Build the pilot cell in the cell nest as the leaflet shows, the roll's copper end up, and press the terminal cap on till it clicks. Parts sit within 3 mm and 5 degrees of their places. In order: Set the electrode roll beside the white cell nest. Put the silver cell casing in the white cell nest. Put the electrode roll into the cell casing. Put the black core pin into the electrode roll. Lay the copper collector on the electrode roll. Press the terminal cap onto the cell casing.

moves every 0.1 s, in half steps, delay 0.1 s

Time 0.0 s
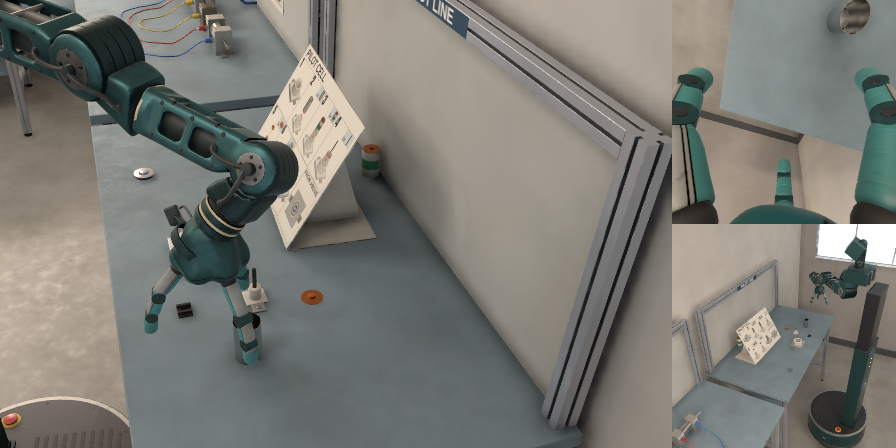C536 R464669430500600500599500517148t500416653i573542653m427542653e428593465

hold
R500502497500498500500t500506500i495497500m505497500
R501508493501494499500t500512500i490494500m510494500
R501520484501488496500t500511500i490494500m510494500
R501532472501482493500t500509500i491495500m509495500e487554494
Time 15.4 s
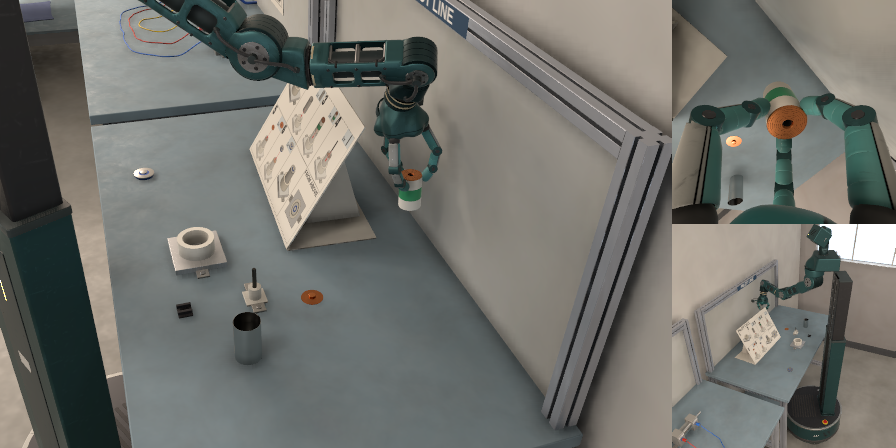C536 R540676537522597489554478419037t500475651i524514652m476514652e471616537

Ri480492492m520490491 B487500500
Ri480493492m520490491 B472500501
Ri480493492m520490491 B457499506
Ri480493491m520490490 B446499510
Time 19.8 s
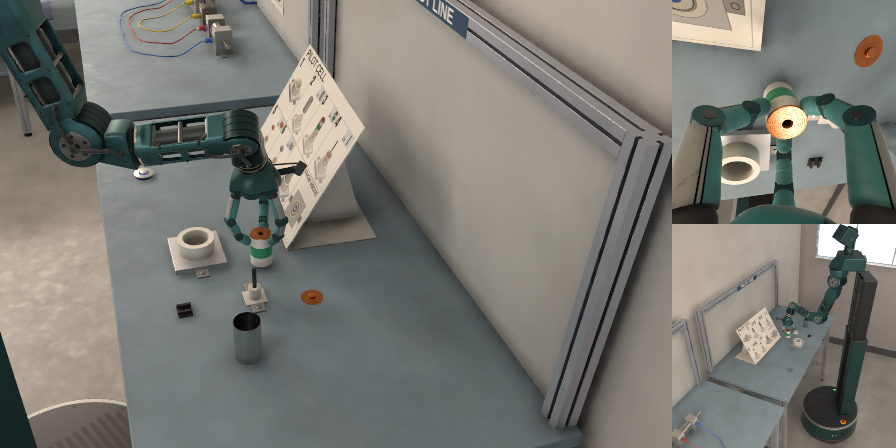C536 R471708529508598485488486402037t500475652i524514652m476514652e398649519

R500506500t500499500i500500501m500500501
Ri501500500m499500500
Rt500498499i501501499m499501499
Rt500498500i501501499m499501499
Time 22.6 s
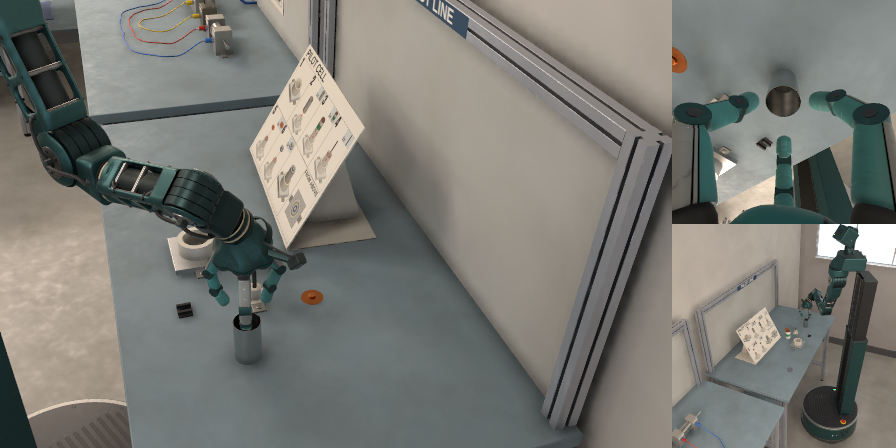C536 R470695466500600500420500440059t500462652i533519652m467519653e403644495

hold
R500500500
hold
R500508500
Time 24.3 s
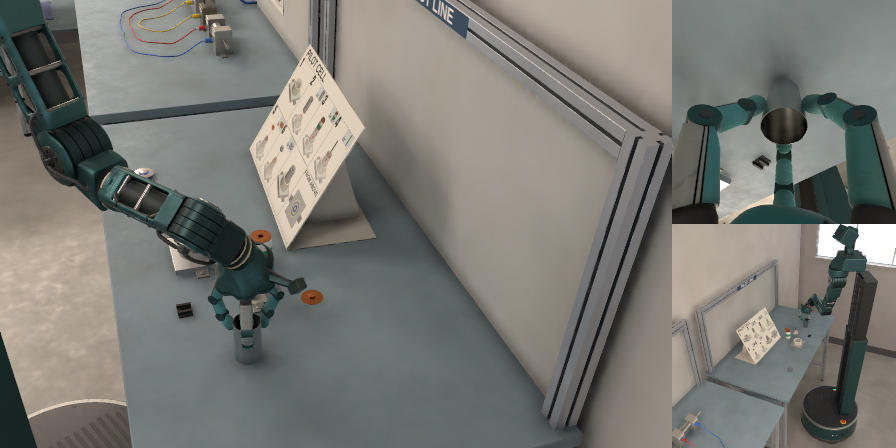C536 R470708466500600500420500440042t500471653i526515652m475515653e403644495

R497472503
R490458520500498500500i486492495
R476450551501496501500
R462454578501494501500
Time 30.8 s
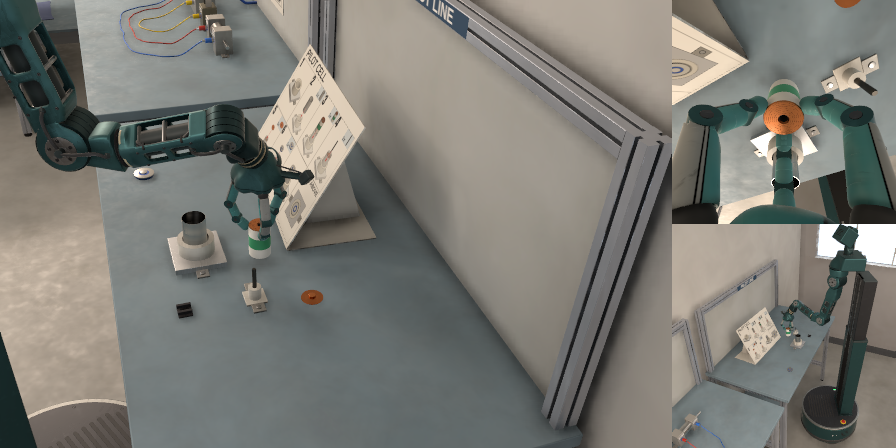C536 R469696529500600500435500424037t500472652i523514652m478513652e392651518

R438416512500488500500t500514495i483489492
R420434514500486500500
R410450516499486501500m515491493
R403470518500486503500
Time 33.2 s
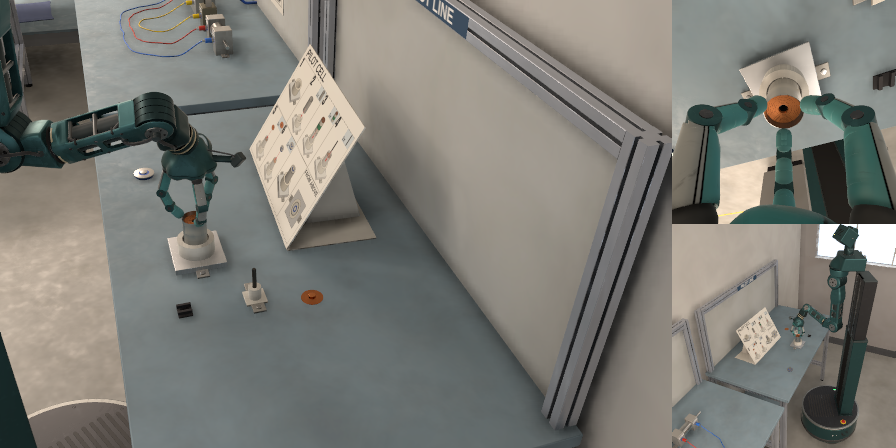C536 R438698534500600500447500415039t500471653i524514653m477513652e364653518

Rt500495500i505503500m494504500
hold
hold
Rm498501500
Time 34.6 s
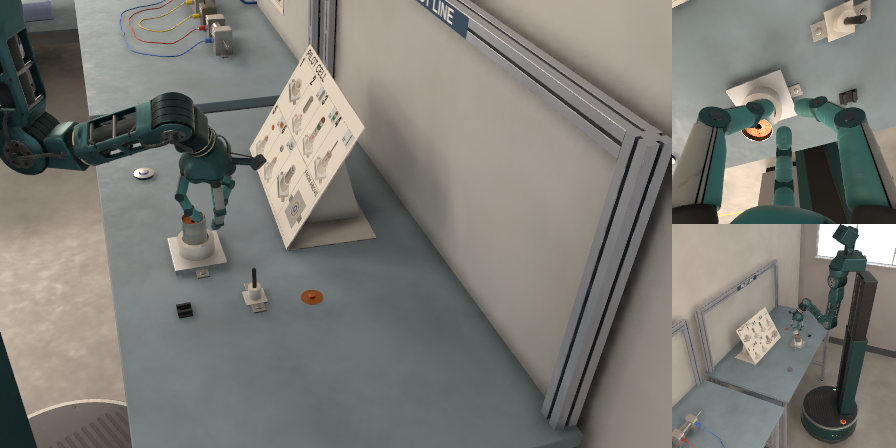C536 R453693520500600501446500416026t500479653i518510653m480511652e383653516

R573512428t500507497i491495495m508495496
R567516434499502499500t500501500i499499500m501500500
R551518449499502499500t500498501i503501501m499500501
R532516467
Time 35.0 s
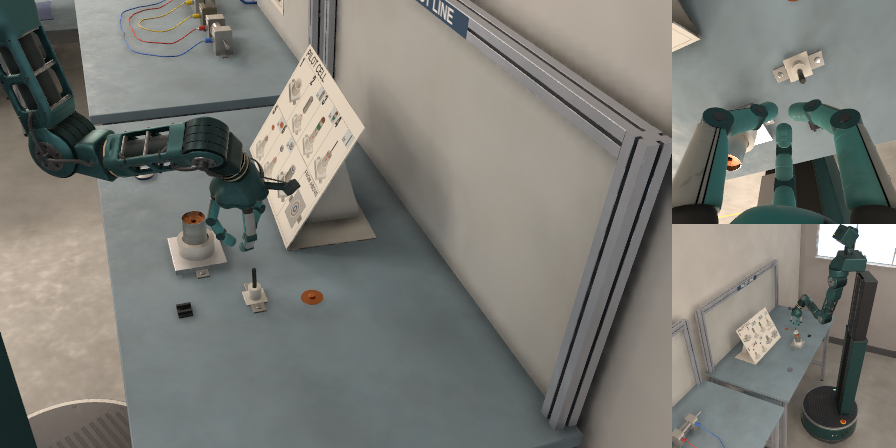C536 R467696506500600501444500417016t500483651i513508651m485509651e396649510

R516508485
R504502496
hold
hold
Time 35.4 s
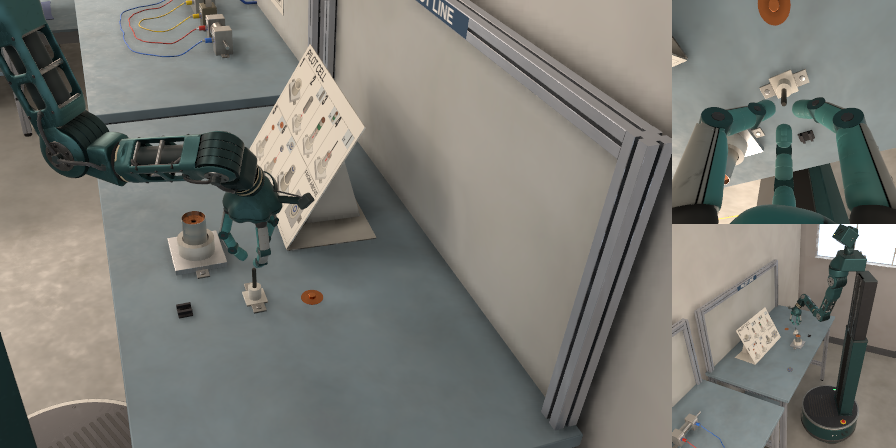C536 R470698502500600500444500417022t500481652i517510652m483510652e398649509

R500520500
R500540500t500503500i498499500m502499500
R499546501t500505500i497498500m503498500
R499538501t500505500m504498500
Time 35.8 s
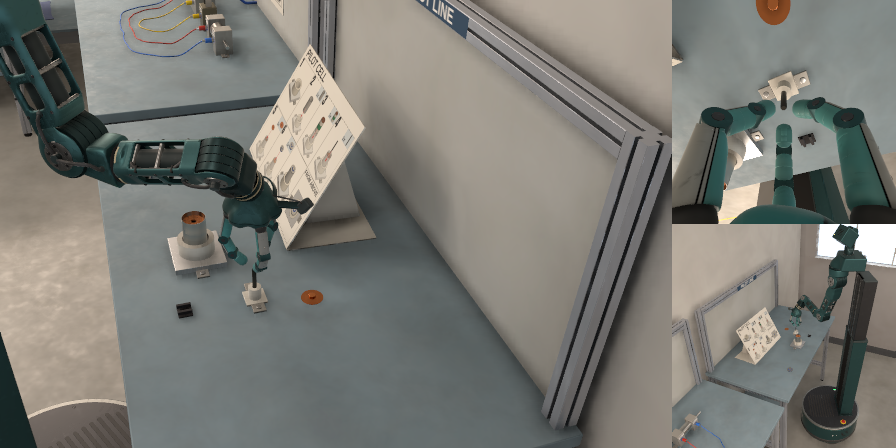C536 R470702502500600500444500417021t500481652i517510652m484509652e398649509

R499522501t500505500i496498500m504498500
R500510500t500505500i496498500m504498500
R500502500t500505500i496498500m504498500
Rt500505500i496498500m504498500
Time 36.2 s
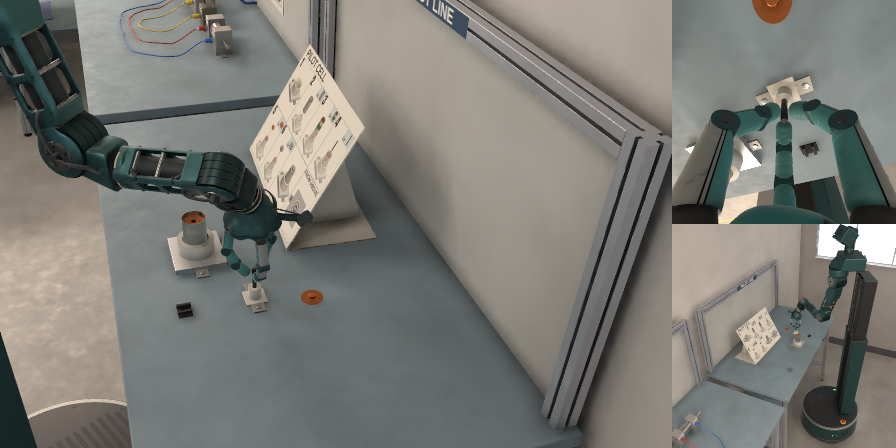C536 R470707503500600500444500417009t500489652i512507652m489507652e398649509

Rt500505500i496498500m504498500
Rt500501499i499499499m501499499
R500498500t500504497i495497496m505497496
R500484500t500507495i491495494m509495494
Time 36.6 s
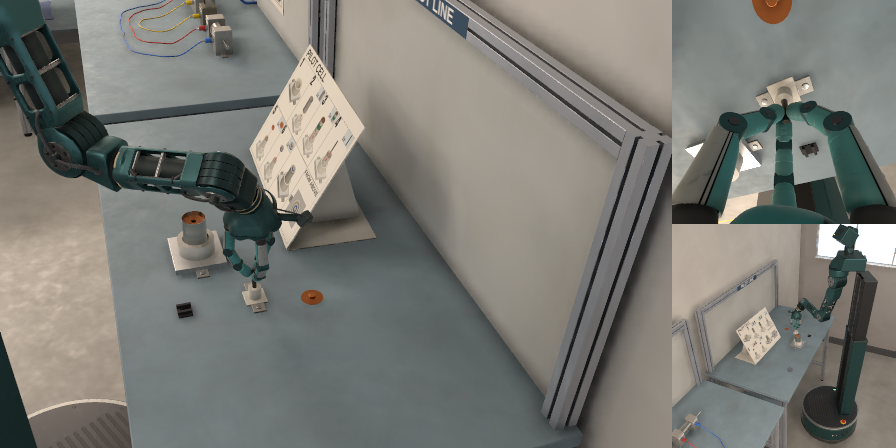C536 R470707503500600500444500417005t500491652i510506652m490506652e398649510

R500466500t500508496i489494494m511494494
R495446506
R485430514
R466428532500498500500
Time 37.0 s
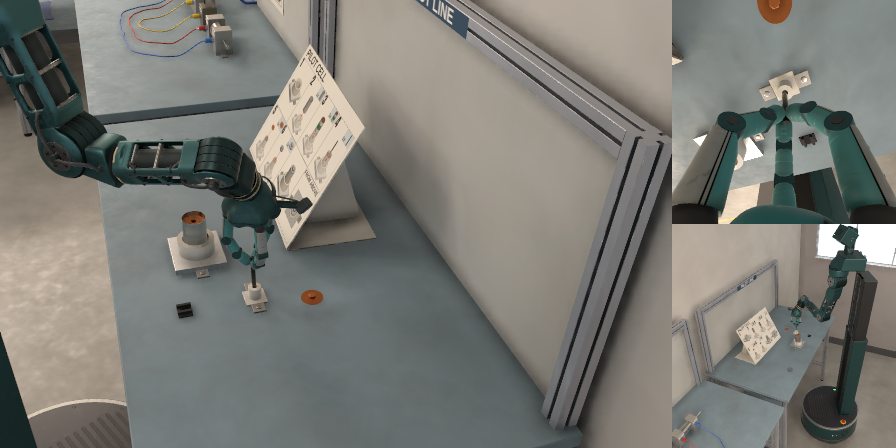C536 R469697504500600500444500417003t500492652i510506652m491505652e397649510

R450438549499496501500
R438450563499494501500
R431460567500494500500
R429468570501494501500
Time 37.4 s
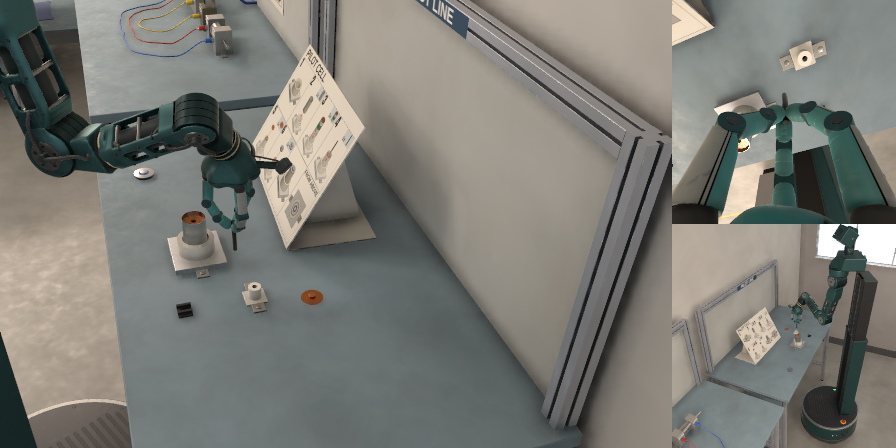C536 R459686514501600499447500415003t500492652i510506652m491505652e391651514

R427476572501494501500
R429484570501494501500
R433492566501494501500
R449504551
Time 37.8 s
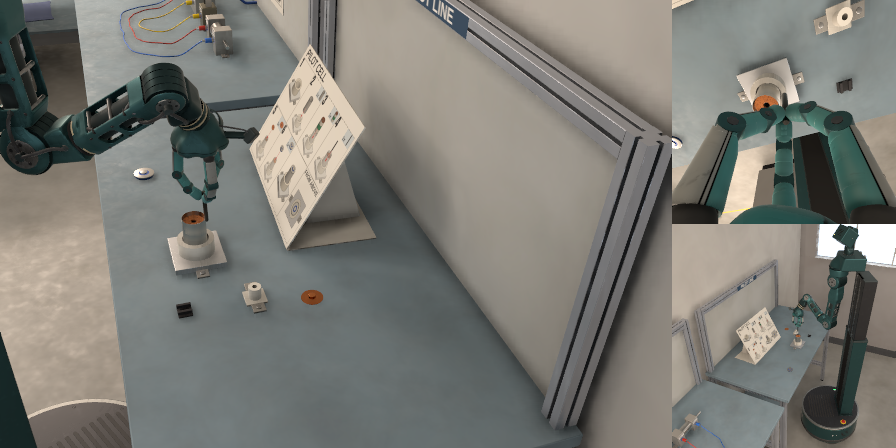C536 R442681530501600499451500413003t500492652i510506652m491505652e374653518

R469512531
R485510514
hold
hold
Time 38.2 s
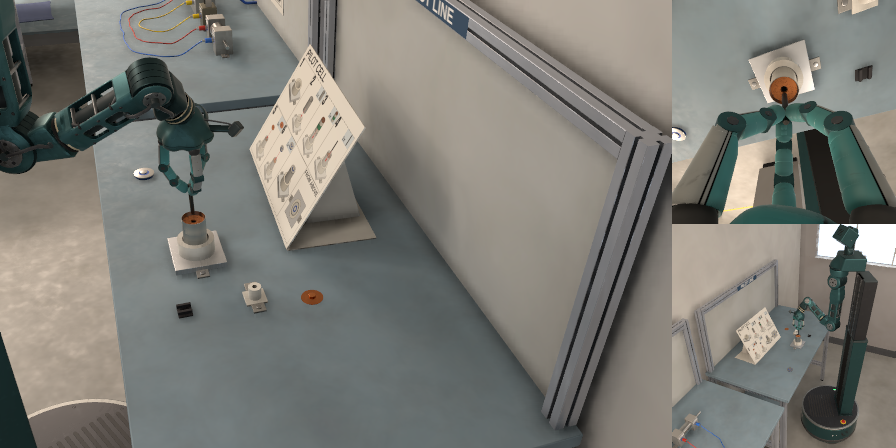C536 R438683534500600500451500413003t500492652i510506652m491505652e369653519

hold
R501514501
R501528501
R500532500
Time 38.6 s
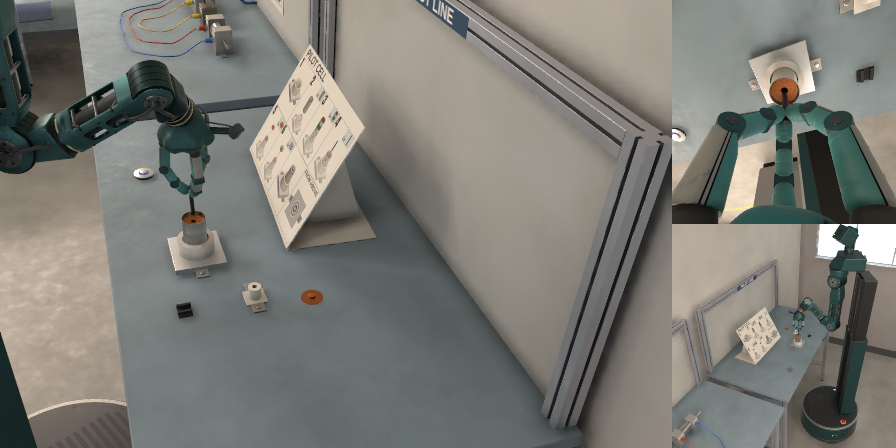C536 R438686534500600500451500413003t500492652i510506652m491505652e369653519

R500528500
R501536499
R500546500
R500544500
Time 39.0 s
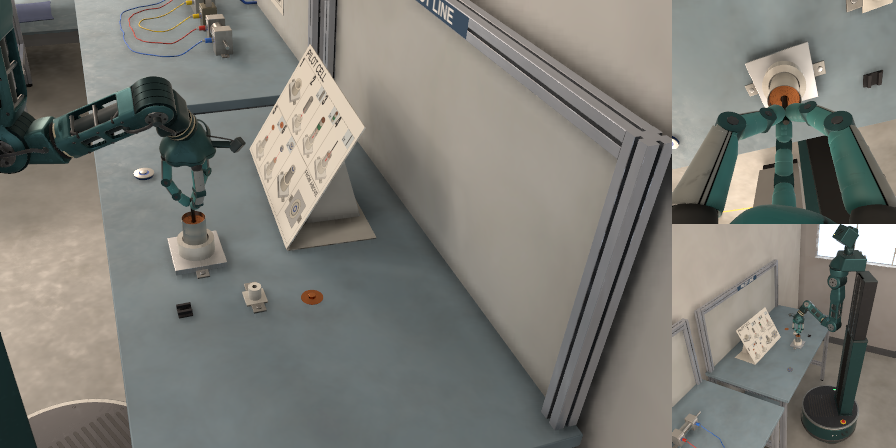C536 R438694534500600500451500413003t500492652i510506652m491505652e366653519

R500532500t500505497i492496496m508496496
R500518500t500502499i497498499m503499499
R500508500t500499500i501500500m499500500
Rt500499500i501501500m499501500
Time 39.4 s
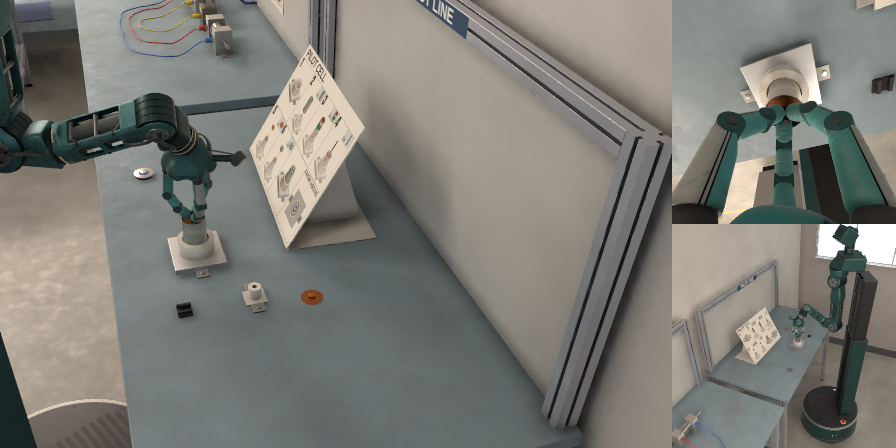C536 R438698534500600500451500413005t500491652i510506652m490506652e365653519

Rt500498500i502501500m498501500
Rt500498500i502501500
Rt500497500i503502500m497502500
Rt500496500i501501500m498501500
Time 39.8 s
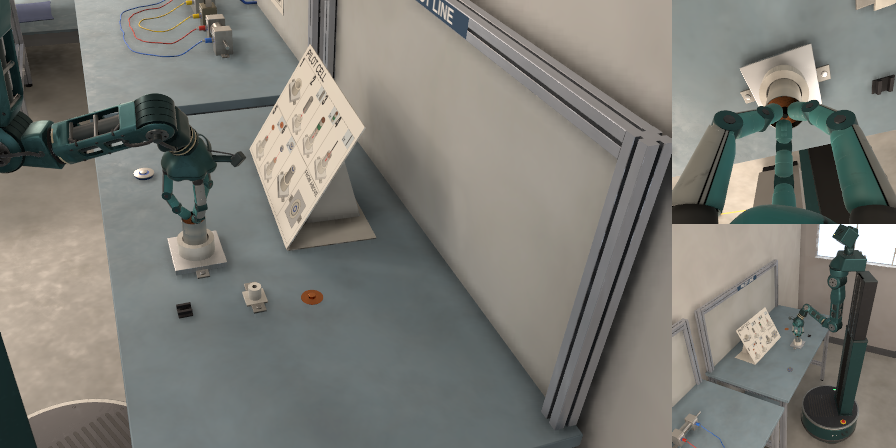C536 R438698534500600500451500413010t500488652i513507652m488507652e365653519

R500498500t500496500
R500484500
R500472500
R500478500
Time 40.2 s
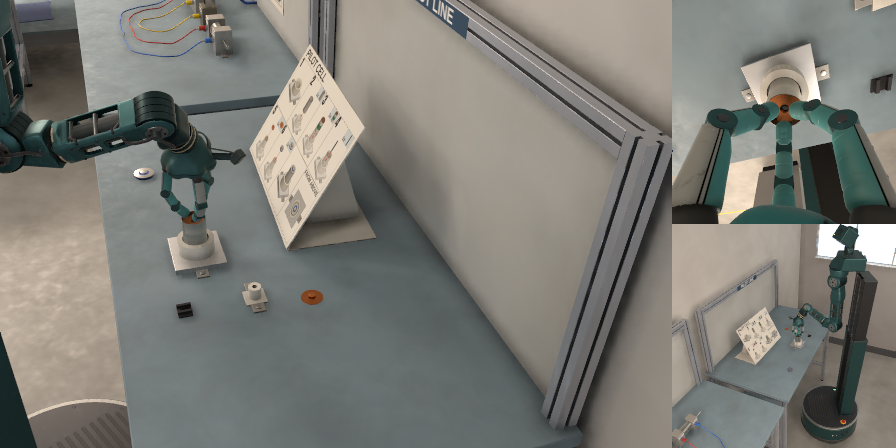C536 R438696534500600500451500413014t500485652i513508652m487507652e365653519

Rm499500500
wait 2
Rt500496501i503502501m497502501
Rt500480506i518510506m483510506
Rt500459506i539522506m462522506
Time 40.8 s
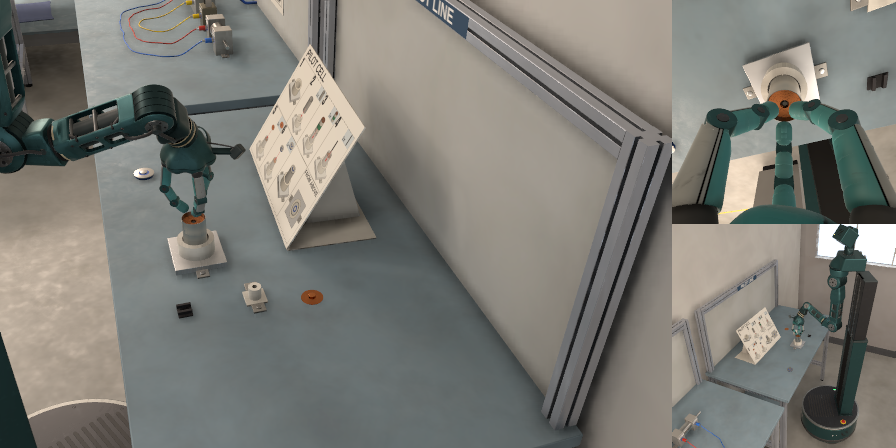C536 R438694534500600500451500413018t500482653i515509653m485509653e366653519

Rt500445501i551529500m449529500
Rt500452494i543525494m457525494
hold
Rt500488496
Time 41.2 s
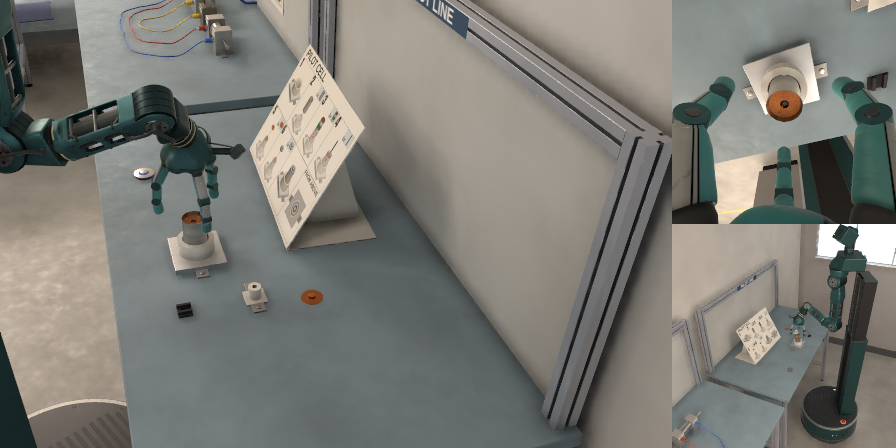C536 R438694534500600500451500413137t500423655i566538655m434538655e366653519

Rt500496499
hold
hold
R506488497500502500500t500513500i495497500m505497500
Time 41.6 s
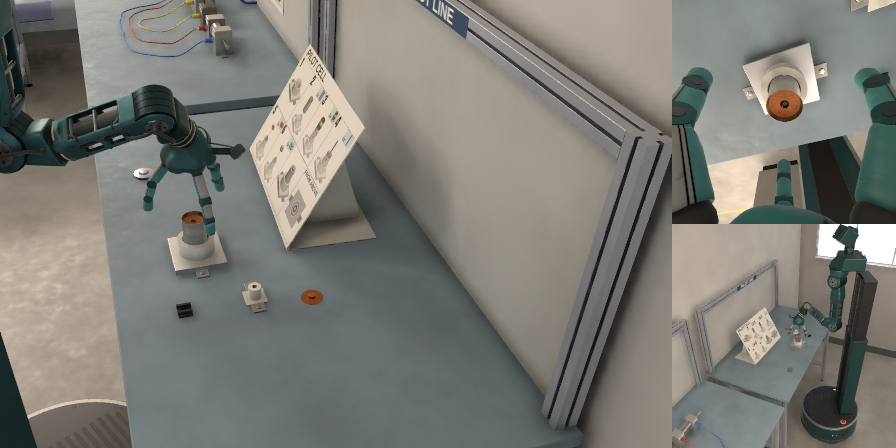C536 R438694534500600500451500413148t500415652i573542652m428542652e366653519

R518478492500506500500i490494500m510494500
R544480478500514500500t500511499i490494500m511494500
R566490465499520501500t500506500i490494500m510494500
R583502456499526501500t500505500i490494500m510494500
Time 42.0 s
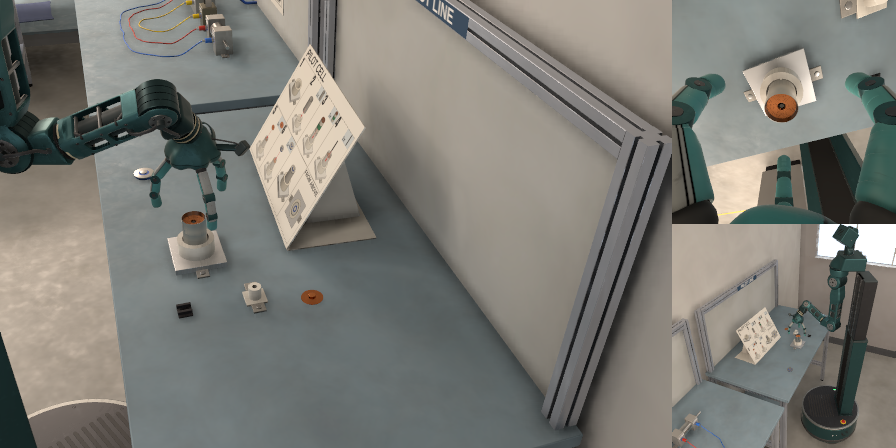C536 R444691531500600500445500416126t500429652i562536653m438536653e374653518

R587510454500532500500t500505500i490494500m510494500
R583516456500534500500t500505500i490494500m510494500
R577520459499534499500t500507500i490494500m510494500
R574524462499534499500t500508500i490494500m510494500
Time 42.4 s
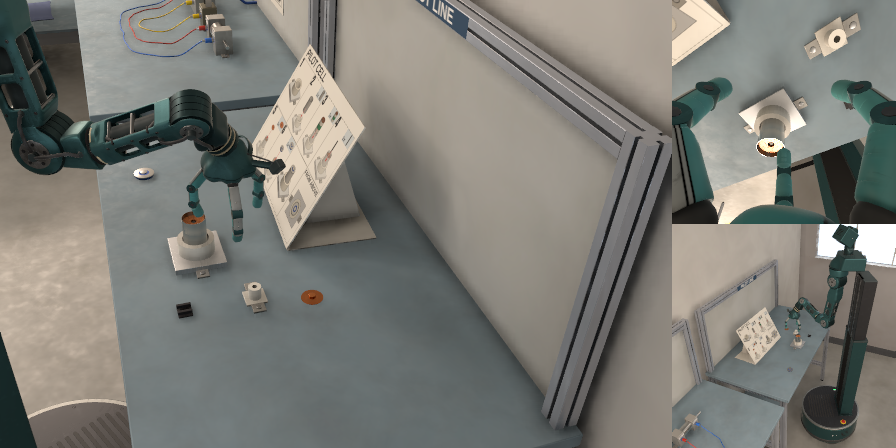C536 R461693522499600500428499430103t500436653i550529653m450529652e387652517

R572526462500534497500t500509500i490494500m510494500
R573528461500534497500t500508500i490494495m510494495
R574530462499534499500t500508500i490494491m510494490
R576536461499534499500t500508500i490494487m510494486
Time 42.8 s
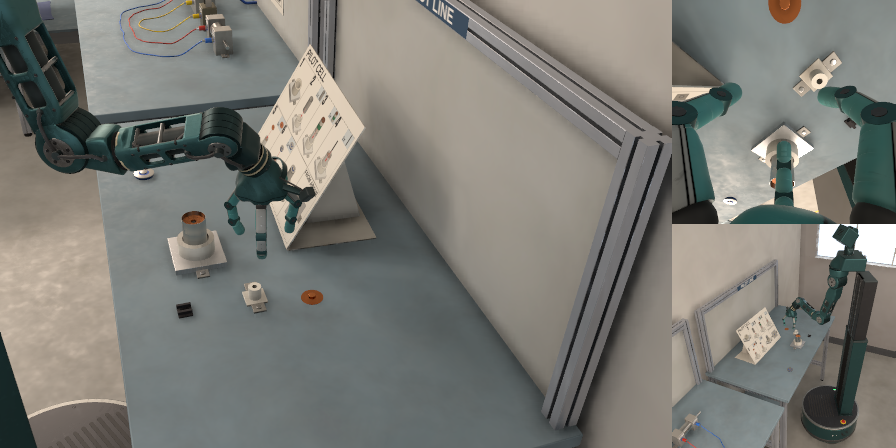C536 R477699514499600500413499450076t500446653i537521650m463521650e399649514

R576540461499534499500t500511496i490494489m510494489
R573548461500530497500t500512492i490494493m510494494
R568550467500526497500t500512489i491495497m509495498
R545546476499518499500t500512488m506497499
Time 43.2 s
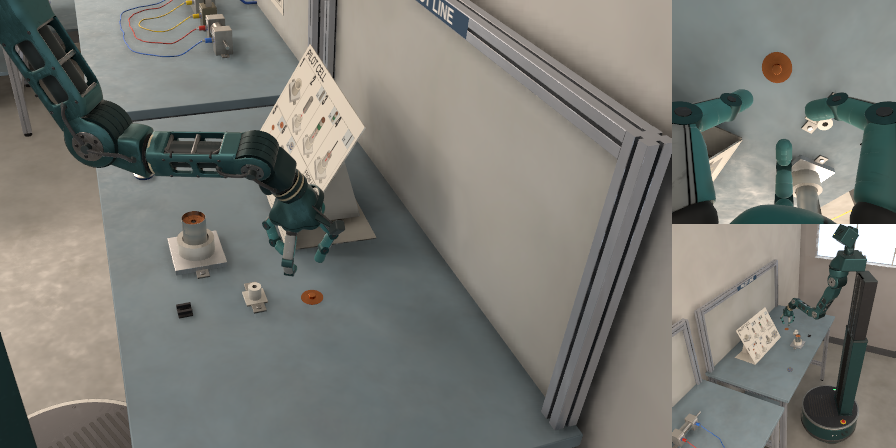C536 R492708506499600501404499471047t500460647i525514637m476514637e413643511

R525536487499510499500t500510491i495497499m505497499
R508520497t500508495i496498499m504498499
Rt500506499i497498500
R499500501t500505500
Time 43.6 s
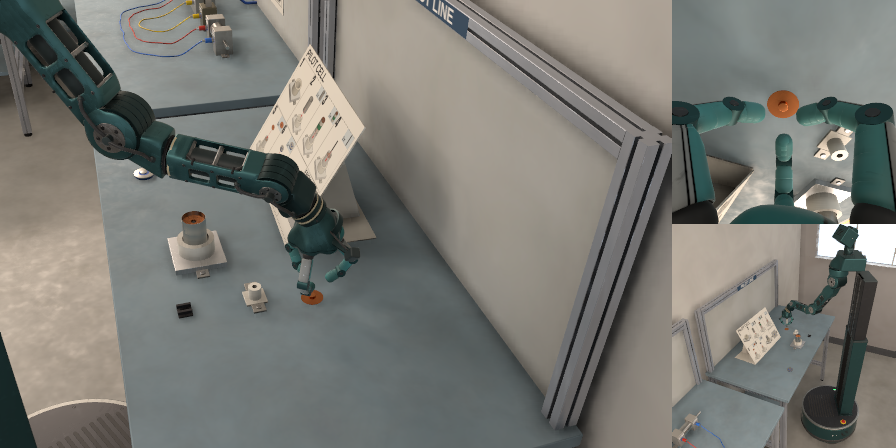C536 R497714503499600500403499477030t500473636i518511636m482510636e417640510

R497502500499500499500t500504500
Ri499499500
Rt500503498i496498497m503498498
R501502501t500501500i500500499m501500500
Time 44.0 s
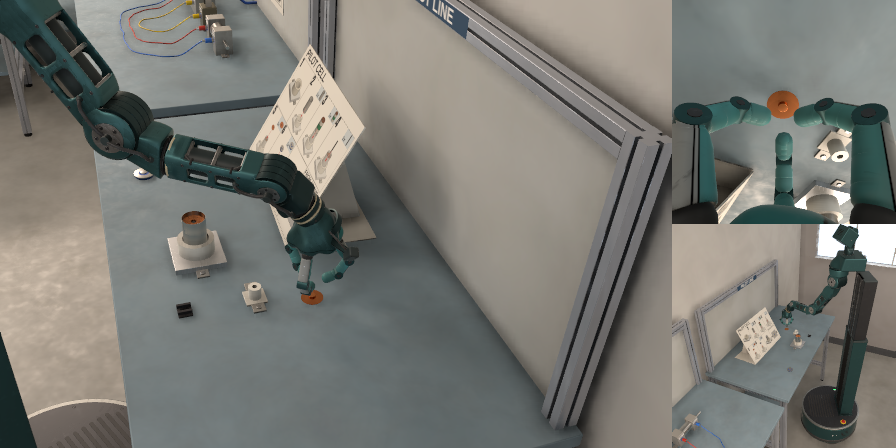C536 R497714503500600500403500477025t500477636i517510637m483510636e417640510

R497522503t500502499i498499498m503498499
R495542506t500501501i502501501m499501501
R495548506
R500542503t500502501i499500502m501499501
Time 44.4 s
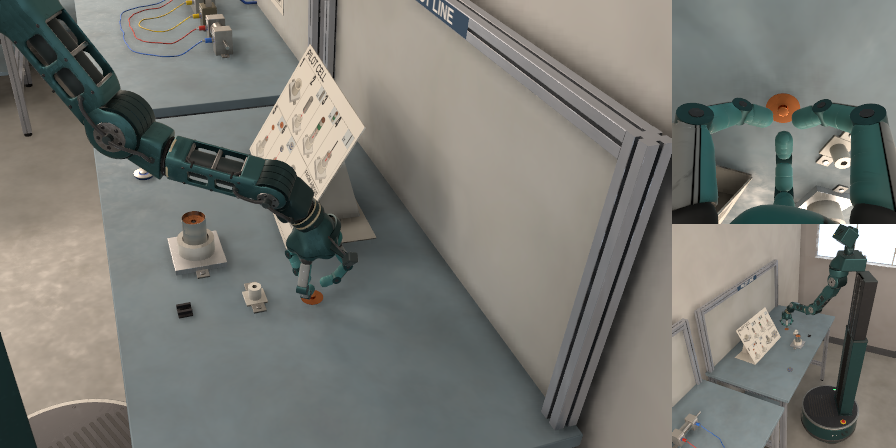C536 R496720504500600500403499477021t500479636i516509635m484509636e419639510

R500526500t500505500i497498501m504498501
R500510500t500505500
Rt500505500i496498500m504498500
Rt500504500i496498500m504498500
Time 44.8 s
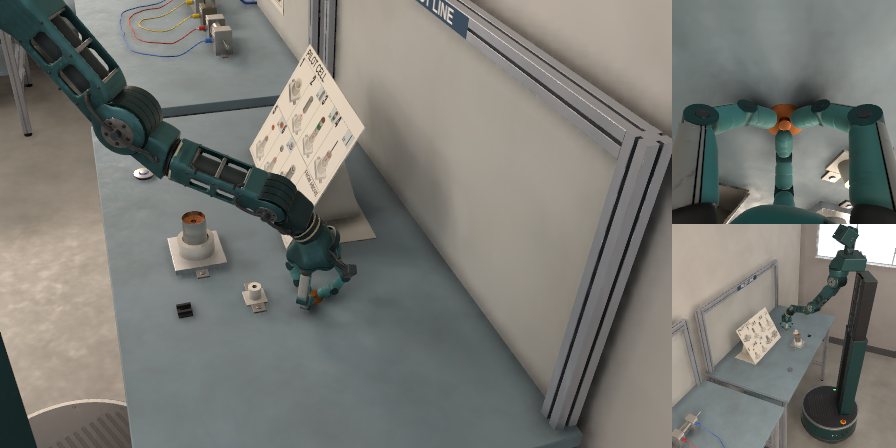C536 R496724504500600500403500477014t500484636i514508636m487507636e421638510

Rt500504500i496498500m504498500
Rt500504500i500500501m500500501
Rt500500499i498499498m502499498
Rt500501498i496497497m504498497
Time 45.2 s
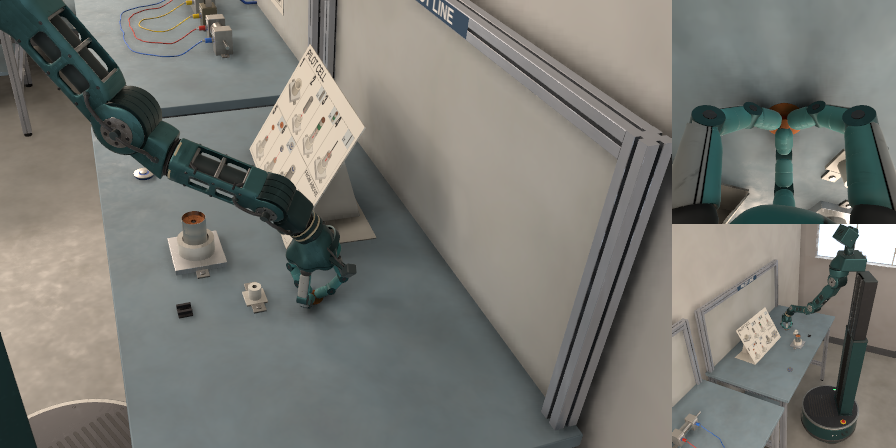C536 R496724504500600500403500477009t500488637i512507637m489506637e421638510

hold
hold
R499498499
R499490499
R494472503500498500500
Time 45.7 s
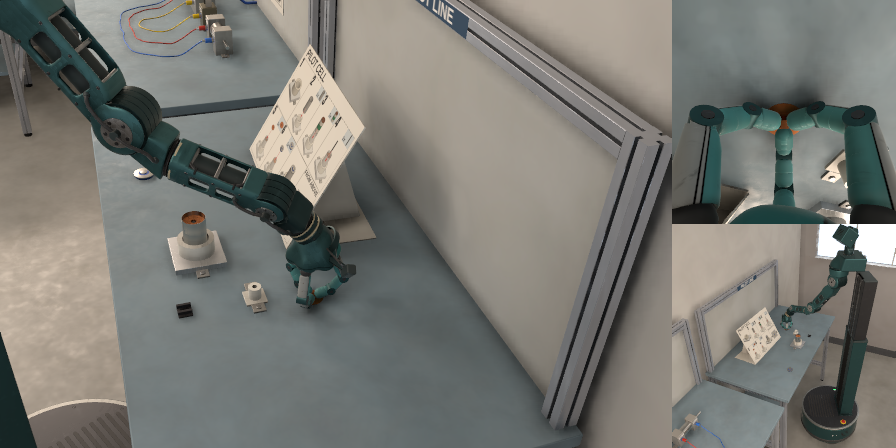C536 R496724504500600500403500477008t500487636i511506636m490506636e420638510

R486454509501494499500
R461440522500488500500
R435436533500482500500
R419442540501478501500
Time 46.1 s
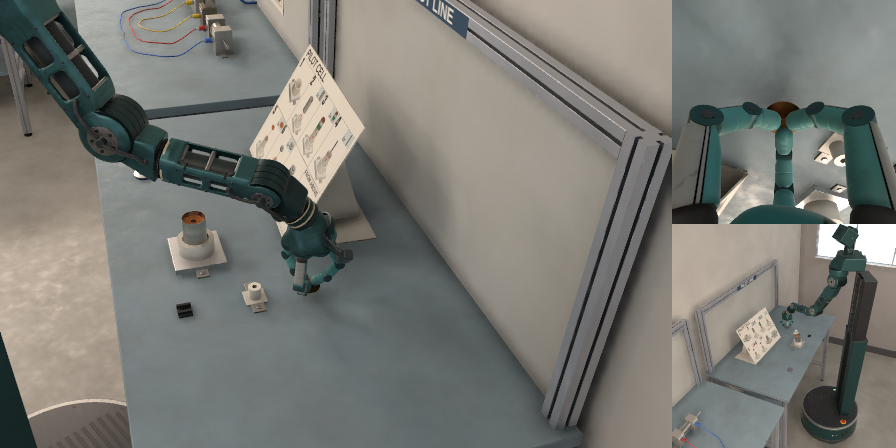C536 R491714507500600500404500472007t500487636i510506636m490506636e407646513

R415450544501474501500
R413456546500470503500
R412460547500468503500
R410464546500468503500
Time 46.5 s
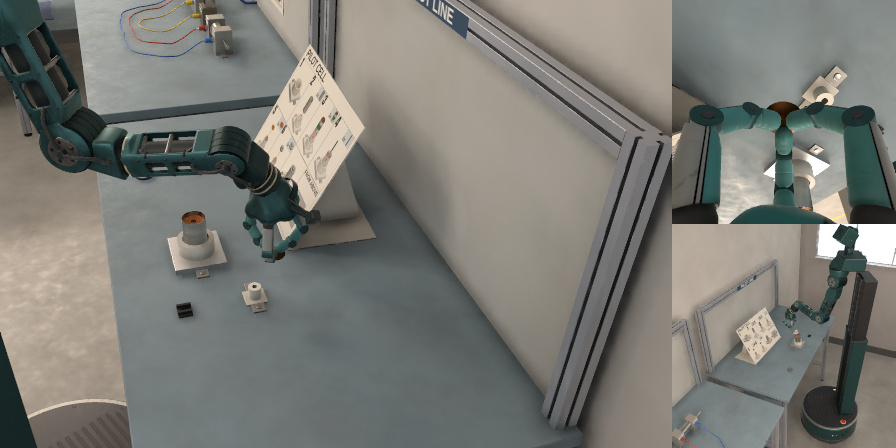C536 R473704516501600500411500454007t500487636i510506636m490506636e390651516

R408468549501468501500
R406472550501470501500
R406476550501470501500
R408486549500474503500
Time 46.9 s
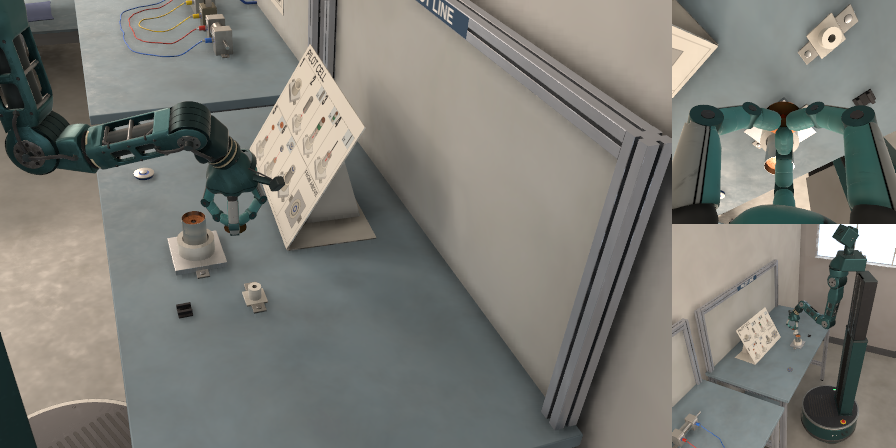C536 R455697526501600500423501436007t500487636i510506636m490506636e374653518

R413496546500478503500
R438510533501486501500
R464520519501492501500
R485516508
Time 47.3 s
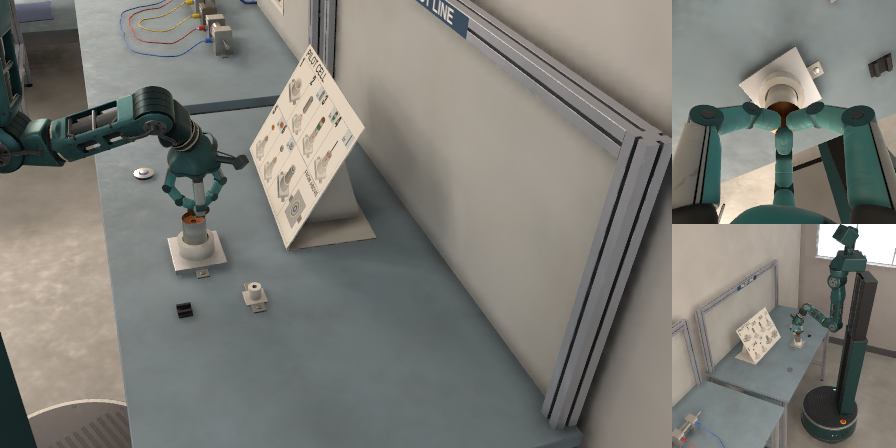C536 R439697534500600500433500426007t500487636i510506636m490506636e362653518

hold
hold
hold
R500508497
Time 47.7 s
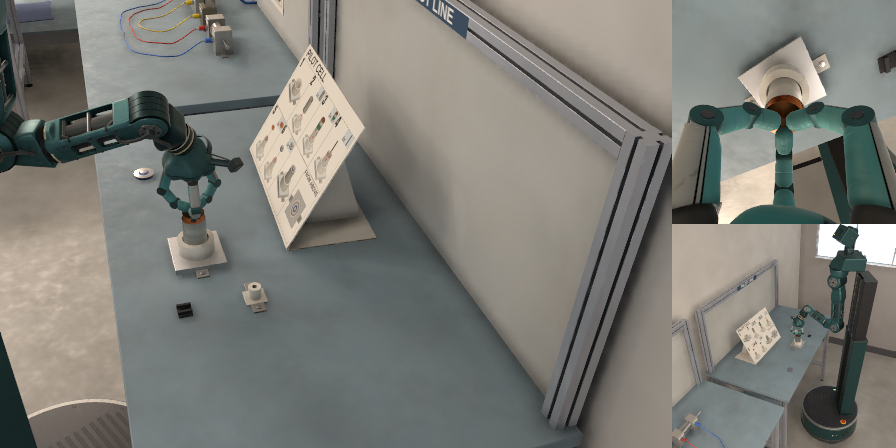C536 R438698534500600500433500426007t500487636i510506636m490506636e362653518

R501514496
R500516497
R501514499i498499498m502498498
R500510500t500501500i499500500m501499500
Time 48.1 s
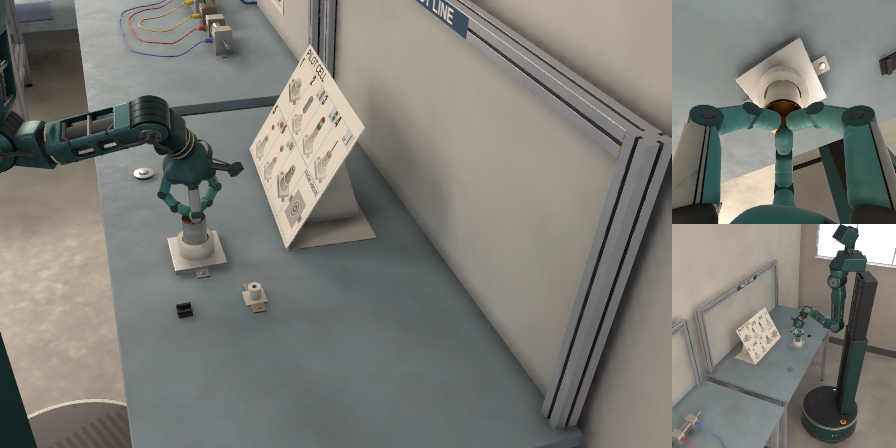C536 R438701534500600500433500426007t500487636i510506636m490506636e361653518

Rt500499500i501500500m499500500
Rt500498500i501501500m499501500
R500500500t500497500i502501500m498501500
Rt500496500i505503500m495503500
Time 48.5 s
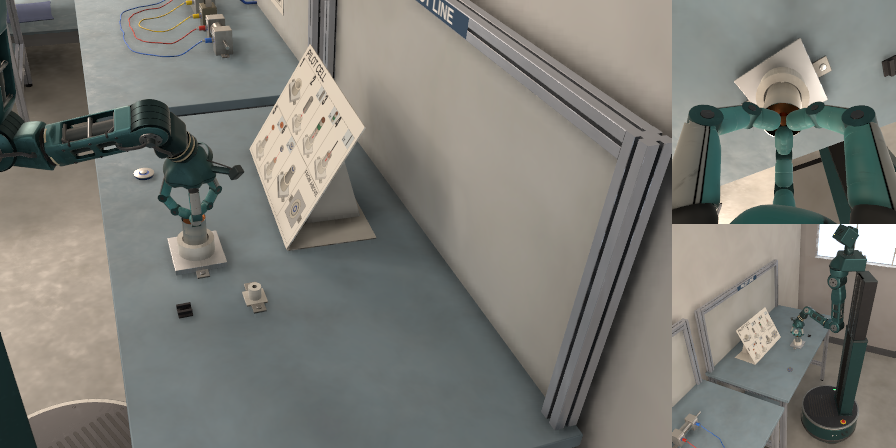C536 R438702534500600500433500426009t500486636i511506636m489506636e361653518

hold
hold
Rt500499501i502501501m498501501
R500498500
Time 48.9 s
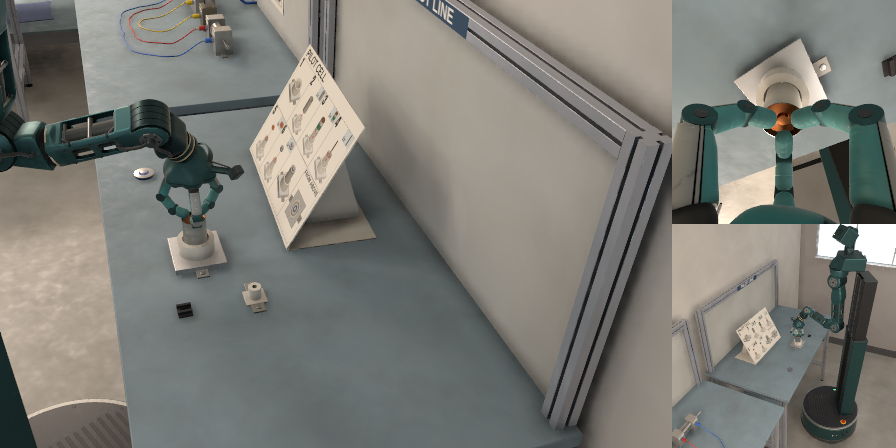C536 R438702534500600500433500426019t500482636i515509636m485509636e361653518

R499486501500498500500
R495472509500496500500t500497500i502501500m498501500
R482468532500490500500t500496500i503502500m497502500
R465476560500482500500
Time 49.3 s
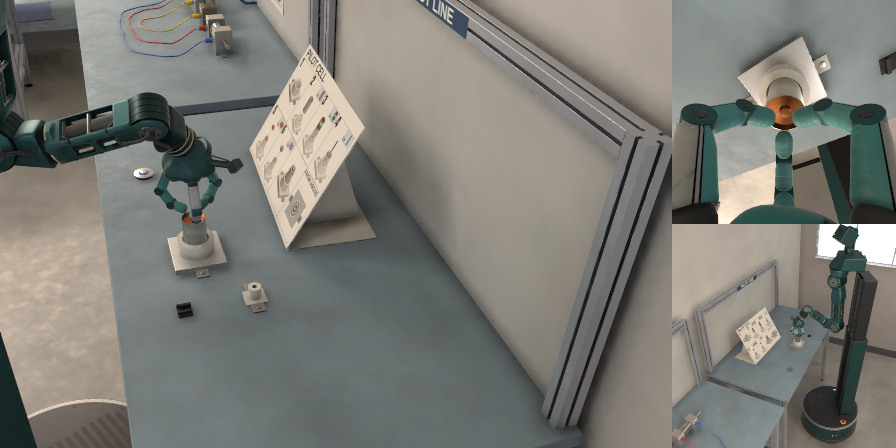C536 R437697536500600500436500423023t500480637i517510636m483510636e361653518

R452490583500472500500
R447502592500466500500
R447510589500464500500
R451514585501462501500
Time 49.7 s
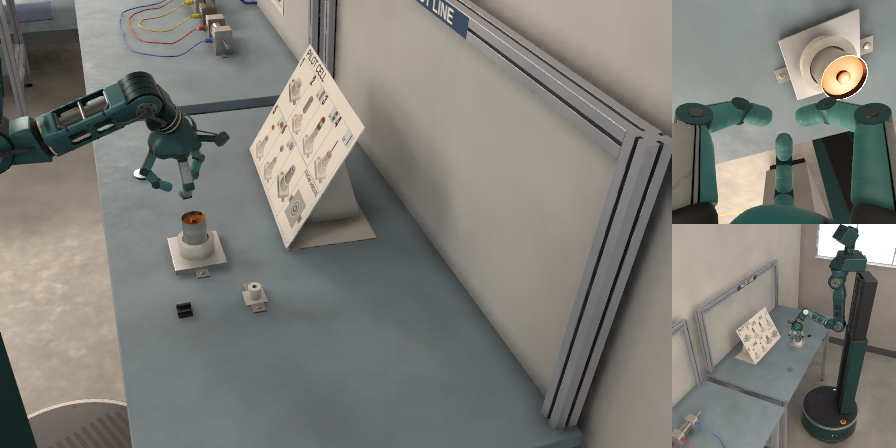C536 R426697554500600499454499411027t500478637i519511637m481511637e359652513

R453516582503460500500
R456518579503460500500
R456518576501460501500
R456520576501462501500
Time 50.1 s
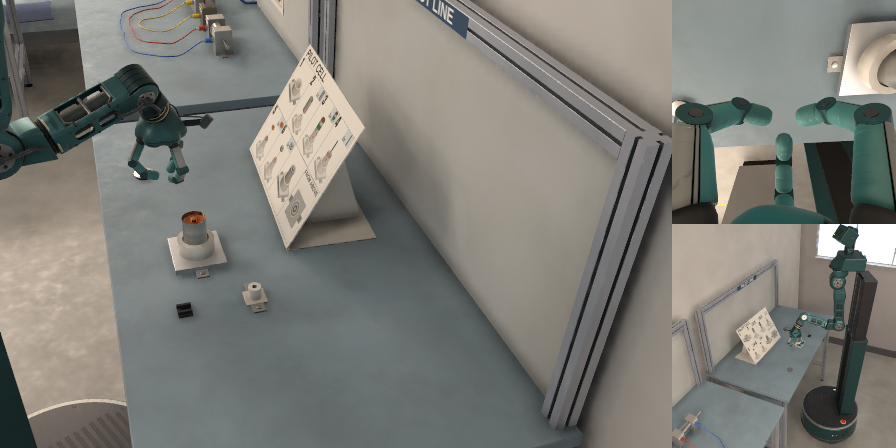C536 R417700570501600499481499402027t500478637i519511637m481511637e364653512

R455520577501462501500
R455522577501460501500
R455524583501460501500
R452528586503462503500
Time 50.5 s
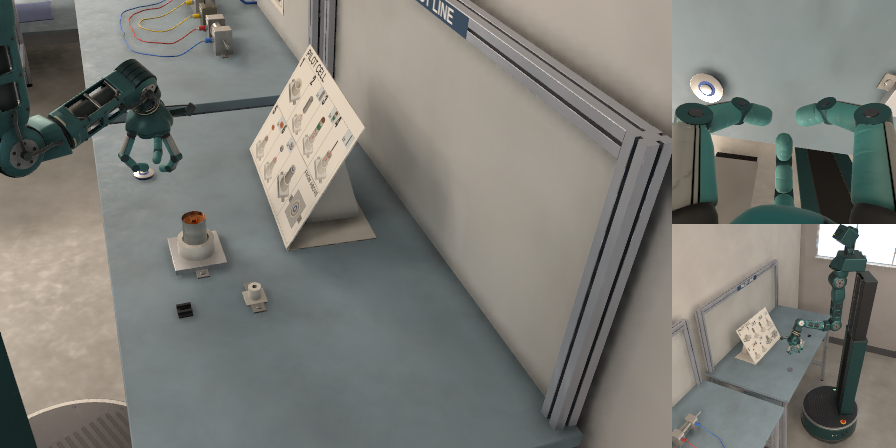C536 R408705587501600499509499400027t500478637i519511637m481511637e370653516

R448530591503464503500
R451532588501468501500
R460528569501476501500
R474522547501486501500
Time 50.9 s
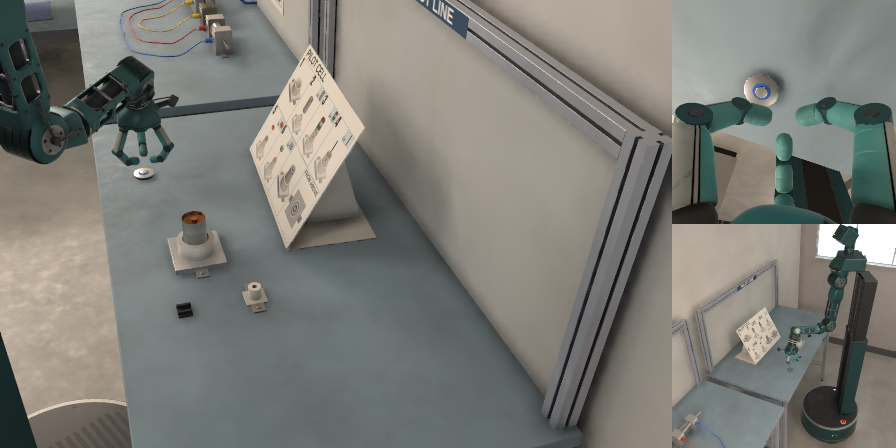C536 R398711604500600499531499405027t500478637i519511637m481511637e376653527

R487512523
hold
hold
hold
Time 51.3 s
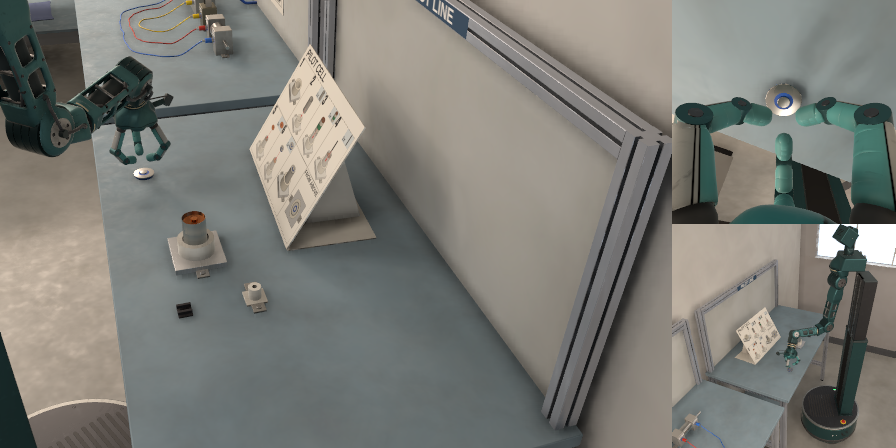C536 R396713606500600499533499406027t500478637i519511637m481511637e376653529

R501522501
R502544504
R501550501
R501538501t500504500i497499500m503498500
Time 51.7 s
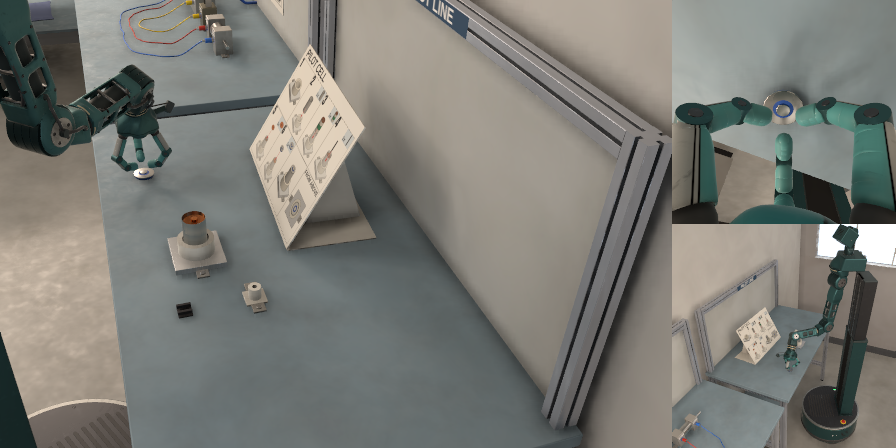C536 R396720607500600499533499406027t500478637i519511637m481511637e377652530

R500524500t500506500i496497500m505497500
Rt500506500
Rt500504500i496497500m505497500
Rt500504500i496497500m504497500
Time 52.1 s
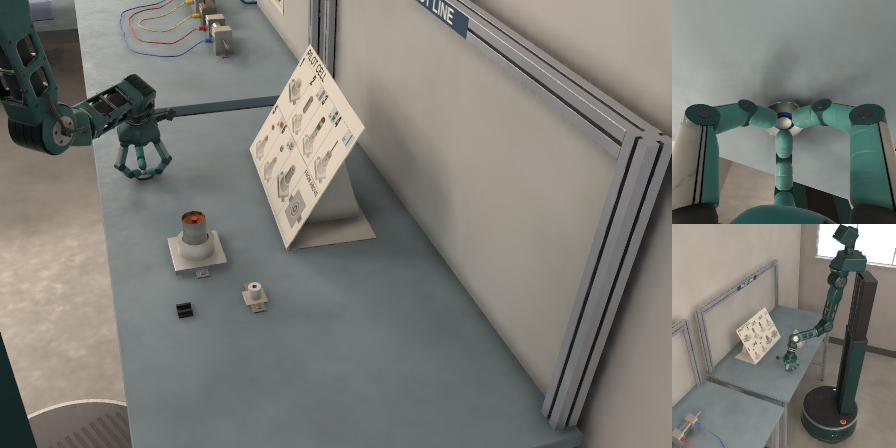C536 R396722607500600500533500406016t500484637i515509636m486508637e377652531

Rt500504500i496497500m504497500
Rt500504500i496497500m504497500
Rt500499500i496497500m501500500
R500504497500500500500t500501498i498499498m503498498
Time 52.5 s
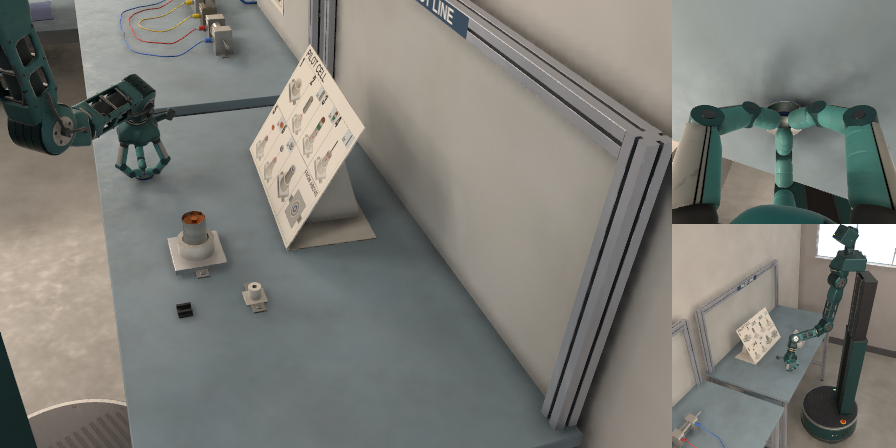C536 R396722607500600500533500406010t500487637i512507637m488507637e377652531

Rt500503497i495497496m505497496
Ri496498496
hold
R499500499
R500490497
